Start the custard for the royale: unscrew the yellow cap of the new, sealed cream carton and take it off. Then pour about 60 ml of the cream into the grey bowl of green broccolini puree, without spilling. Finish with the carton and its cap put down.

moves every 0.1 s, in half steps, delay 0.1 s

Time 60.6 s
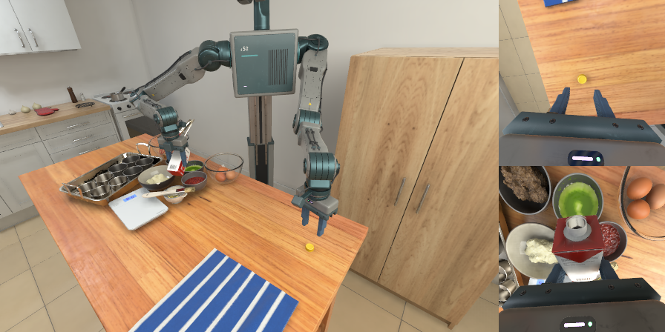C530 R421619470501600503596500474055e368563542 L546627378501600500439501579045e558575468

hold
hold
hold
R501494502502504499500
R500492497502510499500
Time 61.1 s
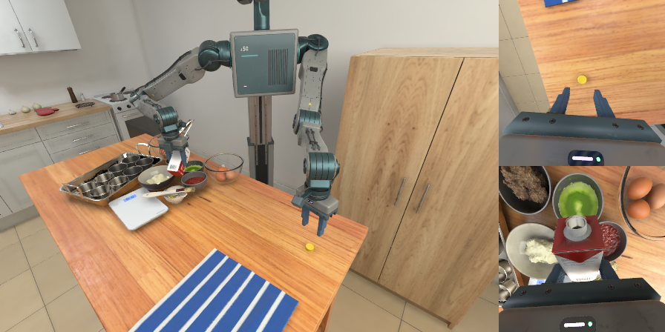C530 R421619470501600503596500473055e368563542 L546627378501600500439501579045e558575468

R501490492506518498500
R502490483507526496500
R502488477510534497500
R501486473512542495500
R501486470513546494500
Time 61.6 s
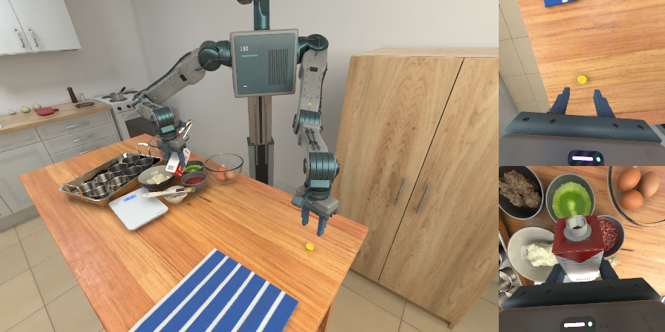C530 R421618466504600508590500456055e371569539 L546627378501600500439501579045e558575468

R502486467512546493500
R500486466511546491500
R500486466511546491500
R499486464509548490500
R501486463509548490500
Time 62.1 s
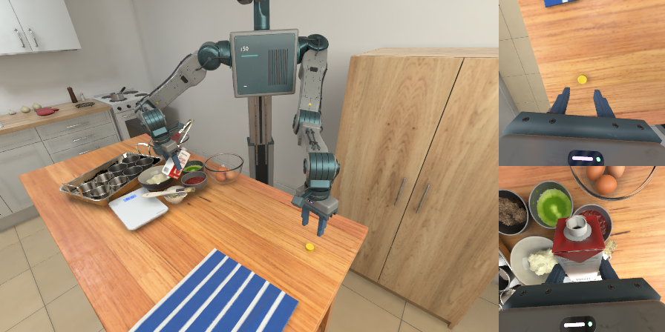C530 R421616459514598514570500429055e375575533 L546627378501600500439501579045e557576468

R501488460508548488500
R500488459508546488500
R498490457507546486500
R497490456507548486500
R499492454506548485500
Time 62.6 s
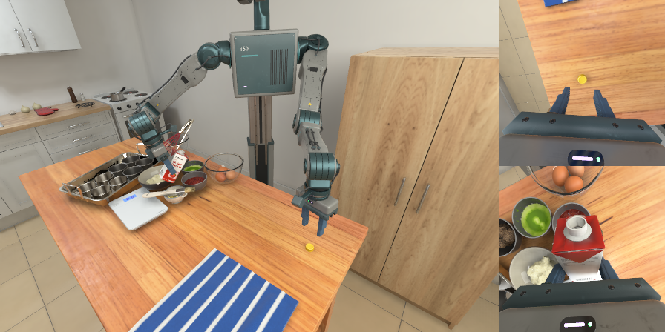C530 R420614450527595513543500410055e377576528 L546627378501600500439501579045e557576468

R499492454504548486500
R497492453503546485500
R499492452503546485500
R496494449501546486500
R496496449500548484500
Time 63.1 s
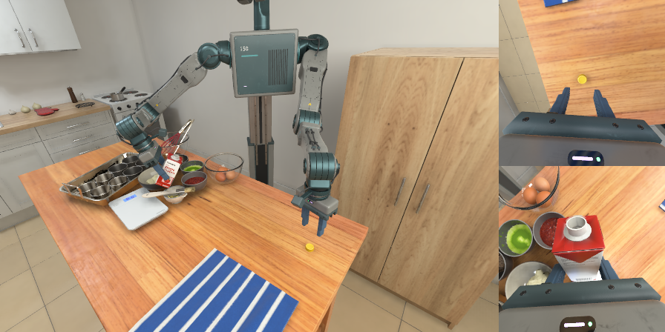C530 R419614440540592505512500401055e377576525 L546627378501600500439501579045e557576468

R496498449500548484500
R495496450497548484500
R493498448497548484500
R492498447496546485500
R492500447494546484500
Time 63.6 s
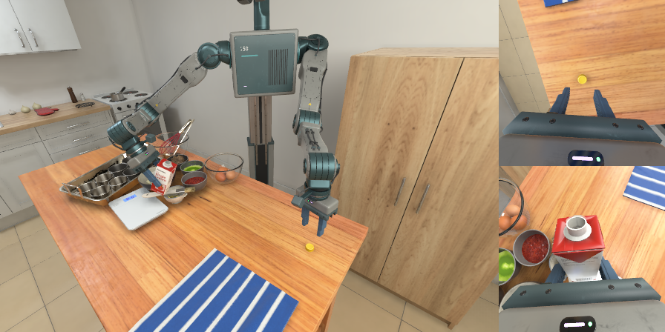C530 R418614429549587489478500402055e377576524 L546627378501600500439501579045e557576468

R491500445494546484500
R491502445493548485500
R489502446493548485500
R489502446490548485500
R486502446488546486500
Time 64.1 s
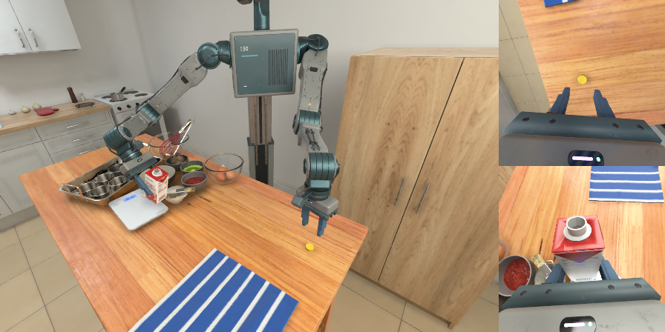C530 R416616417551580469448500415055e378578525 L546627378501600500439501579045e557576468

R485502447488546486500
R482502447487546487500
R481504449487546487500
R479504450485546489500
R478506451484546487500
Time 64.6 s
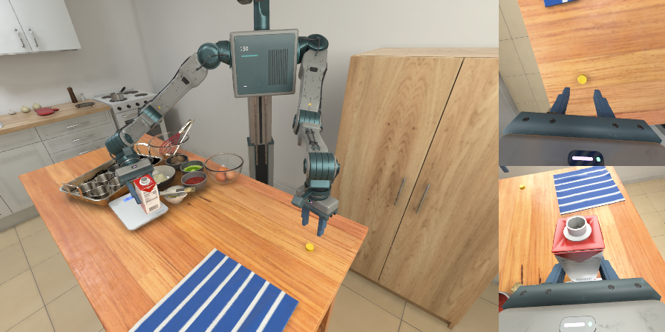C530 R412617406544572447423500436055e380581526 L546627378501600500439501579045e557576468

R477506454483546488500
R474506454482546491500
R473506455481546493500
R471506456482546494500
R470508457482546494500
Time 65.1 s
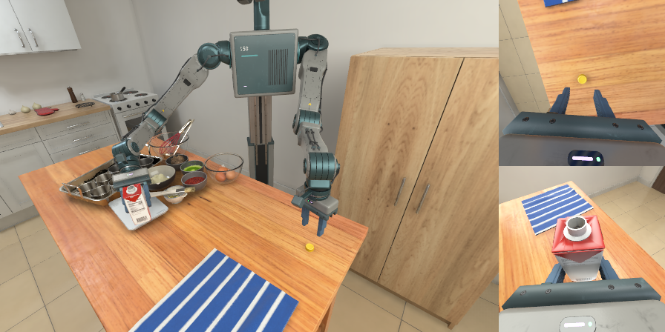C530 R407620396528562427407500464055e385586527 L546627378501600500439501579045e557576468

R467508457486548496500
R466510456489548499500
R463510455492550499500
R462510454496550501500
R460510455497550500500
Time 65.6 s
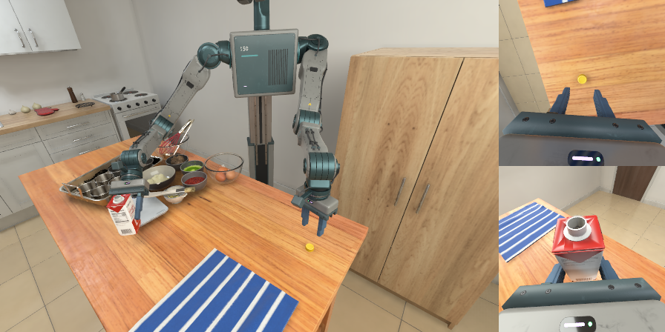C530 R399623386503556417400500496055e394594522 L546627378501600500439501579045e557576468

R457512458498550501500
R455514459498550501500
R455514462498550501500
R454514463498552501500
R453514466500552500500
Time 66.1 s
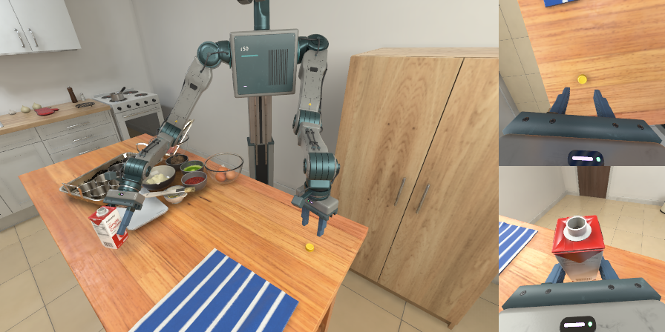C530 R390627377475556421405501530055e406600512 L546627378501600500439501579045e557576468

R455518467501550502500
R459522469501546502500
R467528476500538503500
R476532484498528501500
R485536492498518501500
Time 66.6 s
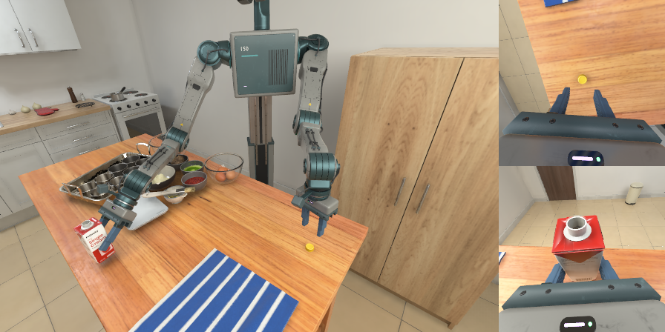C530 R382633371453556432418500557055e417601499 L546628377501600500439501579045e557576468

R493534498500510500500 L501496504
R497524503
R500512503
R501504504
hold
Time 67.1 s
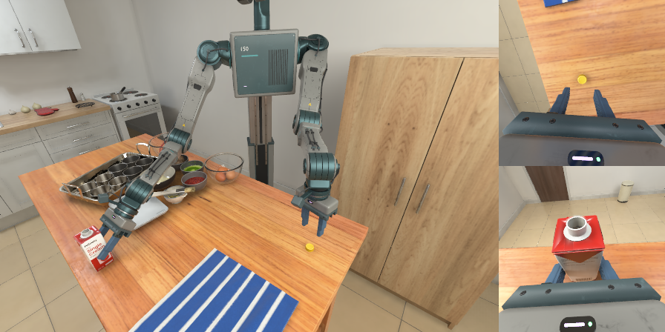C530 R380638370450556434420500560055e419601496 L546627378501600500439501579045e557576468

hold
hold
R503500503500500500540
hold
hold
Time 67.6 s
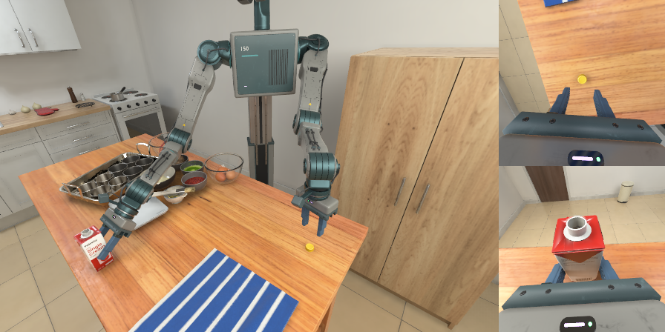C530 R380638370450556434420500560057e419601496 L546627378501600500439501579045e557576468

hold
hold
hold
R504492505
R506490508
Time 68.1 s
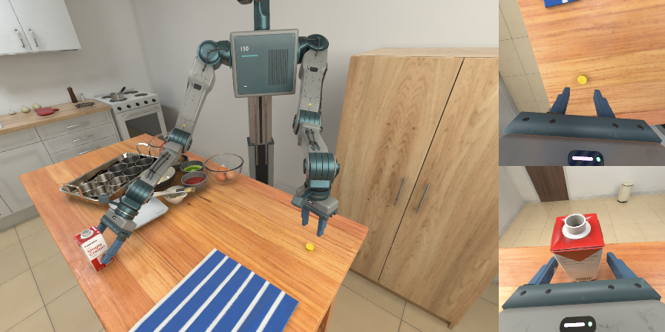C530 R381639370450556434420500560095e419601497 L546627378501600500439501579045e557576468

R510484515
R518476524
R527464535
R537450547
R546438558
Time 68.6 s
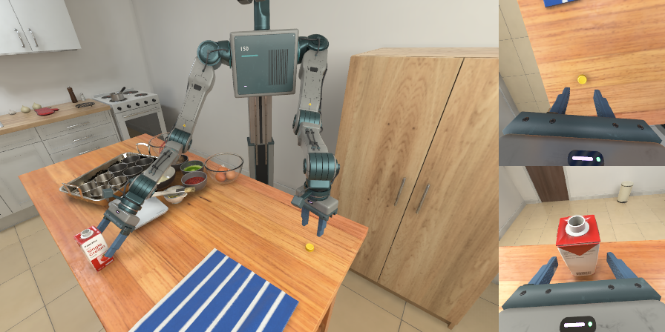C530 R384634375450556434420500560095e418603502 L546628378501600500439500579045e557576468

R552428566
R553426567
R549430566
R540440555
R532454541
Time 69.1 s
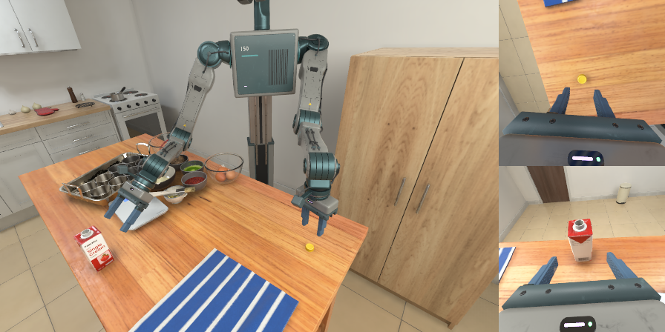C530 R394621388450556434420500560095e415605513 L546627378501600500439500579045e557576468

R522470526
hold
R505490506
R503494503
hold
